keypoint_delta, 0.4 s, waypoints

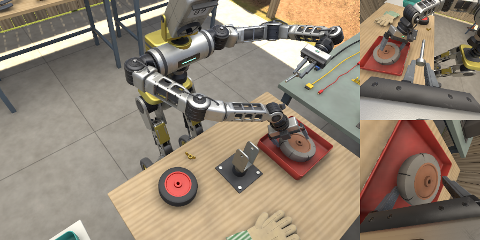R 503 858 604, 62 78 -5, 78 -63 -6, 110. L 533 679 830, -65 57 -51, -62 0 79, 23. Base. Camera 918, 2 77 63, 100 -3 0

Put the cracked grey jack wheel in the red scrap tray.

R488504500497502501504497500 L500500500514499482486499518 B500500500
